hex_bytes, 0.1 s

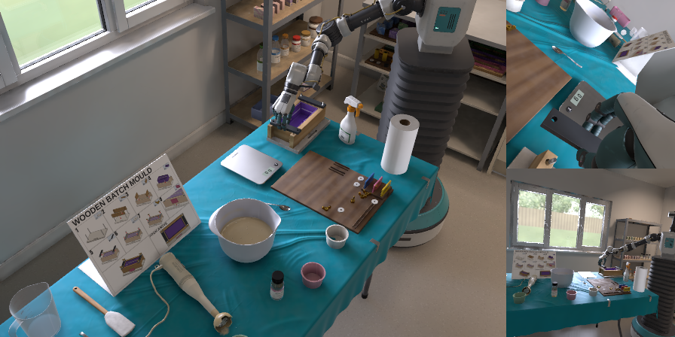R 136 1288 1697, -1 100 -3, -52 -3 -85, 23, tips 15 27 124, 23 65 125, 6 66 125, -10 42 56, -22 42 51. Base. Camera 1434, 0 67 74, 100 0 0

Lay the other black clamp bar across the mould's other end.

7FE7FC7FE800800800E848008008008008008008008008008008008008008008007F682F79A
